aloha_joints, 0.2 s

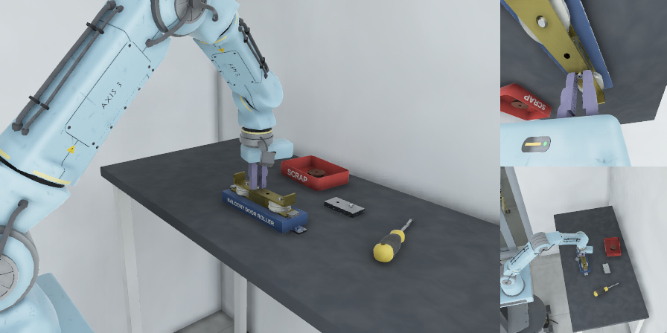R joints 6 36 24 97 -33 59 -67, 579 96 64, 0 1 -100, -97 25 0, 10. Torso joints 432. Base. Camera 9 -577 412, 60 73 -33, 77 -63 1
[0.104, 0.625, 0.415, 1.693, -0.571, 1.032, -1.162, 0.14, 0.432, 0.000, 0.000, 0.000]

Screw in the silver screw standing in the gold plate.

[0.018, 0.613, 0.294, 1.687, -0.482, 1.021, -0.751, 0.10, 0.432, 0.000, 0.000, 0.000]
